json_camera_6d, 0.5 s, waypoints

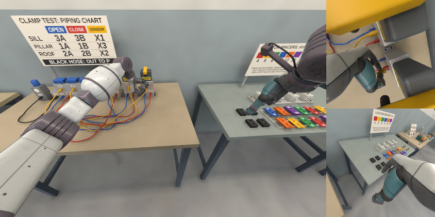R 363 -9 436, -18 66 73, 83 -30 47, 60, tips 22 3 153, 21 113 154, 9 54 92. L -119 -142 845, 80 19 57, 52 -70 -49, 0, tips 25 -42 133, 27 -70 136, 9 -55 81. Base. Head -4 40. Camera 532, 0 -77 -64
{"right": {"position": [0.363, -0.009, 0.436], "rotation": [-0.533, -0.686, 0.496, 0.828, -0.301, 0.474], "gripper": 0.060, "thumb": [0.022, 0.003, 0.153], "index": [0.021, 0.113, 0.154], "middle": [0.009, 0.054, 0.092]}, "left": {"position": [-0.119, -0.142, 0.845], "rotation": [-0.304, -0.688, 0.659, 0.517, -0.700, -0.492], "gripper": 0.000, "thumb": [0.025, -0.042, 0.133], "index": [0.027, -0.070, 0.136], "middle": [0.009, -0.055, 0.081]}, "base": [0.000, 0.000, 0.000], "head": [-0.070, 0.699]}

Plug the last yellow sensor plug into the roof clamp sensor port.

{"right": {"position": [0.363, -0.008, 0.436], "rotation": [-0.533, -0.686, 0.495, 0.827, -0.301, 0.474], "gripper": 0.061, "thumb": [0.021, 0.003, 0.153], "index": [0.021, 0.113, 0.154], "middle": [0.009, 0.054, 0.092]}, "left": {"position": [-0.120, -0.149, 0.854], "rotation": [-0.309, -0.689, 0.656, 0.518, -0.700, -0.491], "gripper": 0.000, "thumb": [0.025, -0.046, 0.132], "index": [0.028, -0.064, 0.134], "middle": [0.009, -0.055, 0.081]}, "base": [0.000, 0.000, 0.000], "head": [-0.071, 0.699]}
